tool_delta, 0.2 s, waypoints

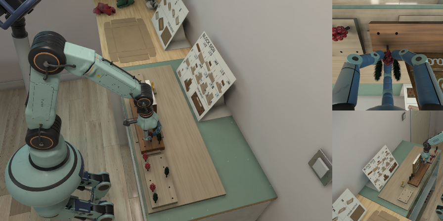R -50 934 692, 9 100 2, 26 -5 96, 17, tips 0 -16 145, 15 8 146, -14 8 145. Base. Camera 1033, 2 74 67, 100 -2 0

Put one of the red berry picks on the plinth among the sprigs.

R501499509501501500485t500521488i475483481m525486483
